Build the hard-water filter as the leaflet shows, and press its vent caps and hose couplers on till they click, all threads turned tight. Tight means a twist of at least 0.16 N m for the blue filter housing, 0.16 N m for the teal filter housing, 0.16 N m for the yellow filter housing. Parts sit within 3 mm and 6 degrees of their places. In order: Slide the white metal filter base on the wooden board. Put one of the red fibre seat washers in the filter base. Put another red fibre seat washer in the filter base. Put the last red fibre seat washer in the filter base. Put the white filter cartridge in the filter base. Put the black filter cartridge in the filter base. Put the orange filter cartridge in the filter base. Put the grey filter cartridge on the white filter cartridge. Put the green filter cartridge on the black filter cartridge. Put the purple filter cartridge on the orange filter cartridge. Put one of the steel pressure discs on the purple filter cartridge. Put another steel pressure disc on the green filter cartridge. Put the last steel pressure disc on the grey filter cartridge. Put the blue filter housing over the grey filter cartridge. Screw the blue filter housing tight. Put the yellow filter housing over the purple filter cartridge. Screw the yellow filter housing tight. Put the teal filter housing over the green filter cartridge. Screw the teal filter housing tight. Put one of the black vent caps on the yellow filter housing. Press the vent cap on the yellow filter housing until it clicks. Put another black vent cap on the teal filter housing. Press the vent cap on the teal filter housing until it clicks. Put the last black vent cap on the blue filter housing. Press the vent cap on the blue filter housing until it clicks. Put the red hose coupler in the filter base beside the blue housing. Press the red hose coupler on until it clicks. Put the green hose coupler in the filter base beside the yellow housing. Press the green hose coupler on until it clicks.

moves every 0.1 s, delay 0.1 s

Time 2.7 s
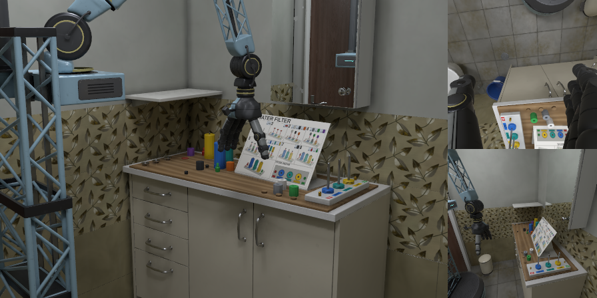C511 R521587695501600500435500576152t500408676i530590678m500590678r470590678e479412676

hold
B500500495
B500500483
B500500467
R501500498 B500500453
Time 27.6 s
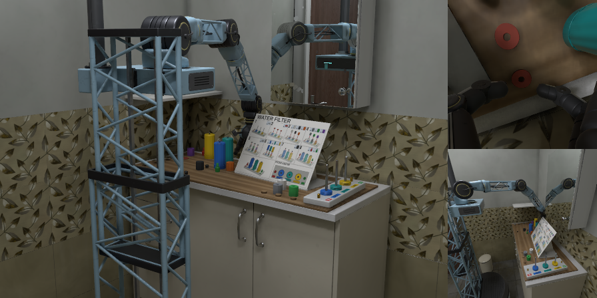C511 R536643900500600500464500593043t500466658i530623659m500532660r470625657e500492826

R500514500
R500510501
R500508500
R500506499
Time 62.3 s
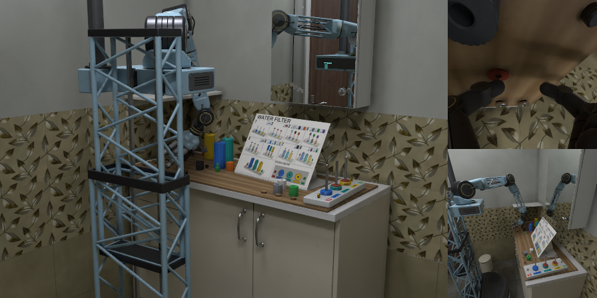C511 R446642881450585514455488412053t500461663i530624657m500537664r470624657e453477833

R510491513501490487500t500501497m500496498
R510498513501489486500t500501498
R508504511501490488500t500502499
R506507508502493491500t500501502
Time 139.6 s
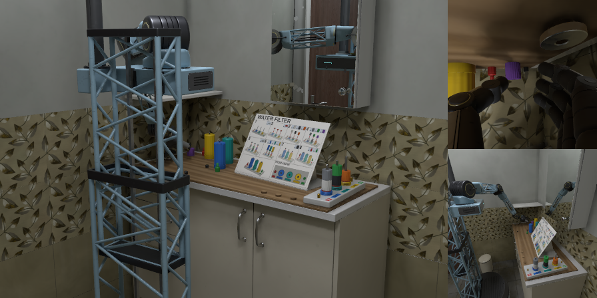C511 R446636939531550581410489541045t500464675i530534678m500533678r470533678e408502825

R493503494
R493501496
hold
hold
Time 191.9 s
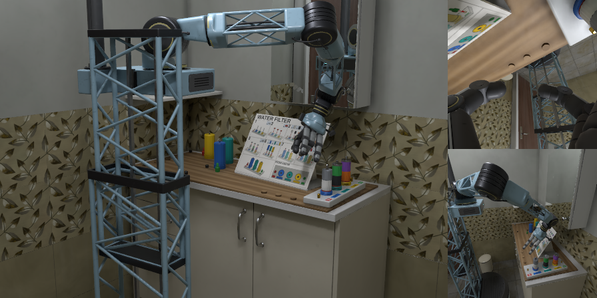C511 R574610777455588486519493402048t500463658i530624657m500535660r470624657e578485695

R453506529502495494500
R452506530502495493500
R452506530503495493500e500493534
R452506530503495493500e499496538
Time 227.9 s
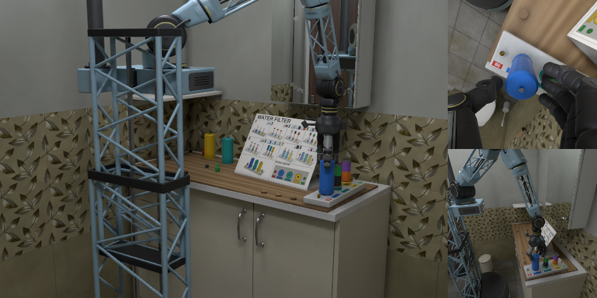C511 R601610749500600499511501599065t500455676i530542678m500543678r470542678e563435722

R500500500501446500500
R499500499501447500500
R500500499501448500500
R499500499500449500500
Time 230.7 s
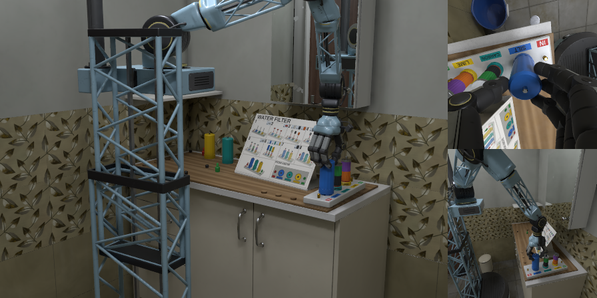C511 R602610749500600500415500447049t500467675i530526676m500540678r470527676e569450688

R500500498500545500500
R500500498500547500500
R500499498500548500500
R500500498499548500500
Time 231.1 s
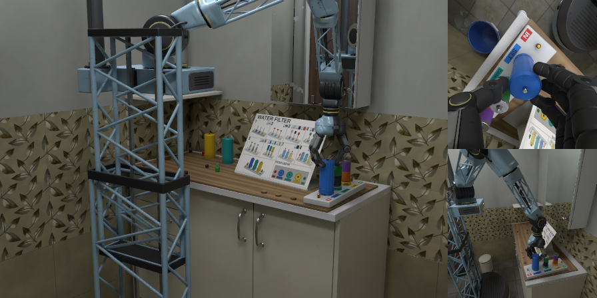C511 R602610749500600500401500512049t500467675i530525676m500539678r470526676e568445695

R499500498499549500500e496488523
R499500498499551500500
R499500498500552500500
R498500498499551500500
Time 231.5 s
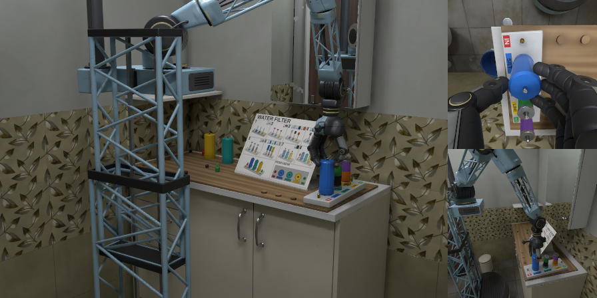C511 R602611748500600500434499575049t500467675i530525676m500539678r470526676e567440704

R498500499499551500500
R498500499499552500500
R498500499499552500500
R498500500499551500500
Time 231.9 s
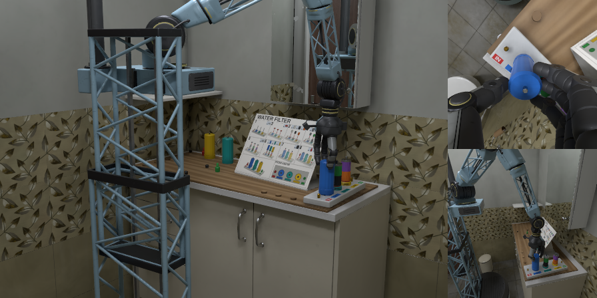C511 R601611748500600501505499600049t500467675i530525676m500540678r470526676e565436716

R498500500499551500500
R498500500499552500500
R498500500499552501500
R498500501499551501500
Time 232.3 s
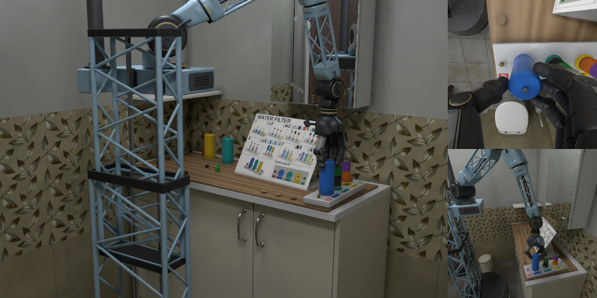C511 R601611748501600501573499569049t500467675i530525676m500539678r470525676e562434727

R499500501499551501500
R499500501499552501500
R499500501499552501500
R499500501499551500500
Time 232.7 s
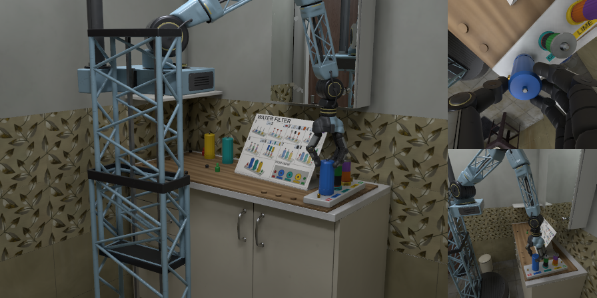C511 R600611749501600501600499499049t500467675i530525676m500539678r470525676e560434737

R500500501499551500500
R500500501500551501500e495502519
R501500501500551501500
R501500501500552501500
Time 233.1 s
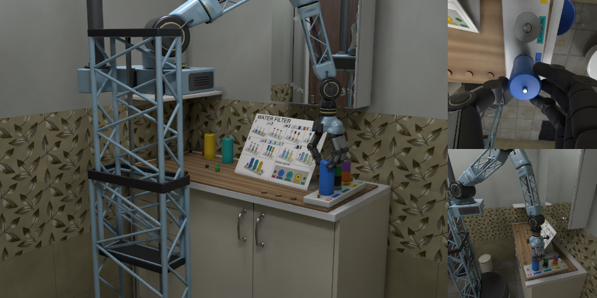C511 R601611750501600500572500431049t500467675i530525676m500539678r470525676e557434747

R501500501500552500500
R501500501500551500500
R501500500500551501500
R501500501500551501500e492507524
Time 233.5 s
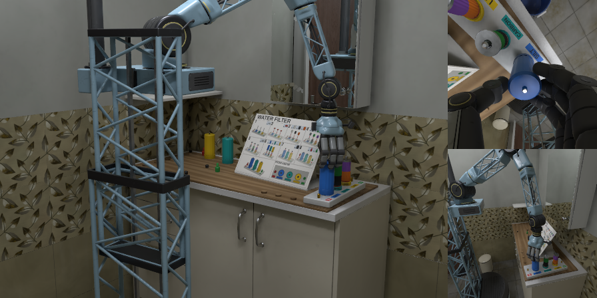C511 R601611750501600500504500400049t500467675i530525676m500539678r470525676e554436757

R501500500500551500500
R501500500500551500500
R501500500500551500500
R501500499499550500500
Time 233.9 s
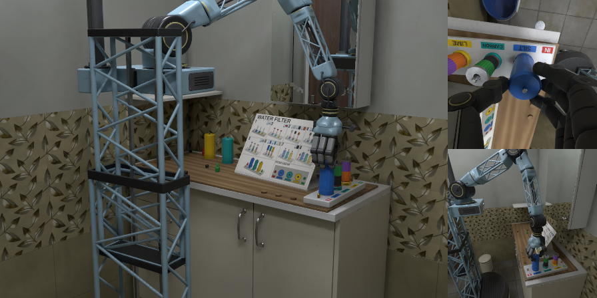C511 R602611750500600500434500425049t500467675i530525676m500539678r470525676e550440768

R501500499499547500500
R501500499500540500500
R500500499500529499500
R500499500500514499500
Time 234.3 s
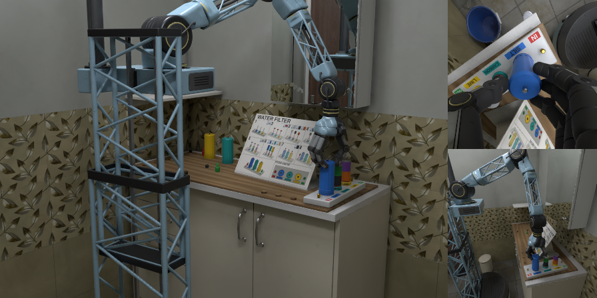C511 R602611749500600500402500479049t500467675i530525676m500539678r470525676e546445777

hold
R500499500500500500500
hold
hold
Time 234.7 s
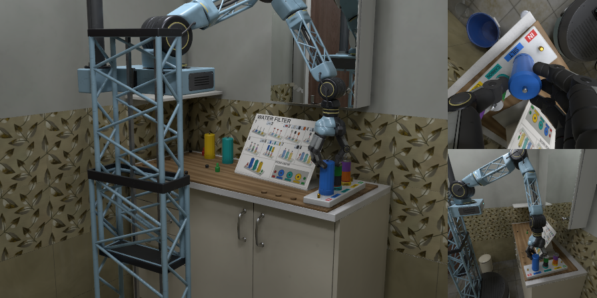C511 R602611749500600500401500486049t500467675i530525676m500539678r470525676e546445779

hold
Rt500513497m500483497
R500498500t500506499i500499500m500493499r500499500
Rt500499500i500501500m500500501r500501500
R500499500500498500500m500501500
R499499499500486500500i500501500r500501500
R497500499500473500500t500499500i500501500m500500499r500501500
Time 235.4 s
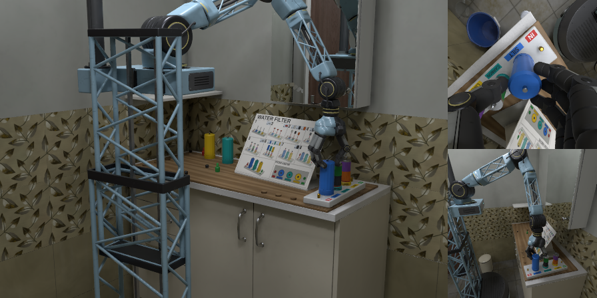C511 R602611749500600500401500483053t500465675i530526676m500541679r470526676e546445779

R497500499500462500500t500498500i500502500m500502500r500503500
R497501499501455500500t500494500i500508501m500506500r500508501
R497501500501450500500t500491500i500514501m500507500r500514501
R498500499500448500500t500491500i500513501m500505499r500512501
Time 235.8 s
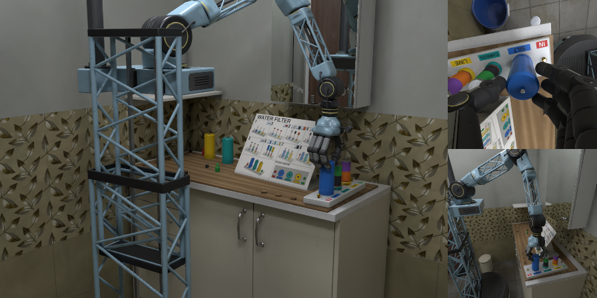C511 R601611749500600500427500432061t500460675i530531677m500544679r470531677e549441771

R500499499500447500500m500501500r500508501
R501499500501446500500t500499501m500499500
R501500500501445500500t500501500m500497500r500502500
R500500500501444500500t500502500m500497500
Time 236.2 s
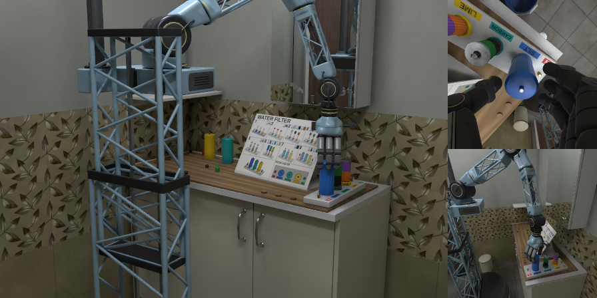C511 R601611749500600500498500400069t500454676i530541678m500546678r470541678e553437760

R500500500500445500500m500497500
R500499500500445500500
R500499500500445500500m500498500
R500500500501445501500
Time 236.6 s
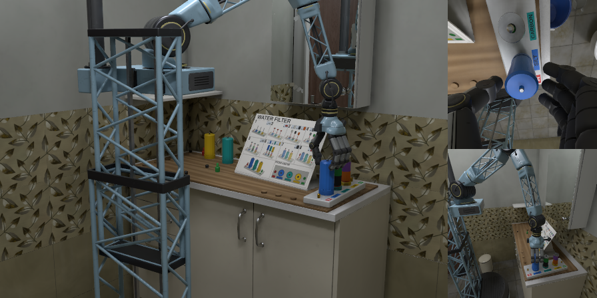C511 R602611749501600500572499430065t500455676i530542678m500544678r470542678e556435750

R500500500501445501500
R500500500501445500500
R500500501500445500500e507500475
R500500500500445500500
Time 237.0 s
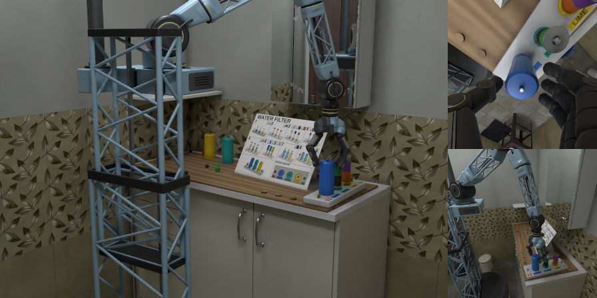C511 R602611749500600500600500505065t500455676i530542678m500543678r470542678e559434740

R500500500501445500500i500501500
R500500500501445500500
R500500500500445500500
R499500500500445500500
